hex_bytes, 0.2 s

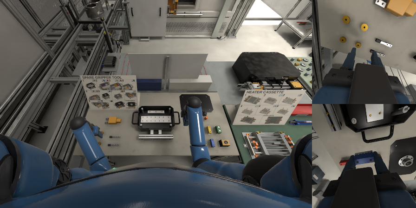R 206 767 344, 1 100 0, 0 0 100, 55. L -399 795 237, 0 100 0, 98 0 18, 48. Base. Head 0 58. Camera 906, 0 85 53, 100 0 0

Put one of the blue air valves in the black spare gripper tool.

AAB8847ED8008008008D98008008008008008007D4800800800800800
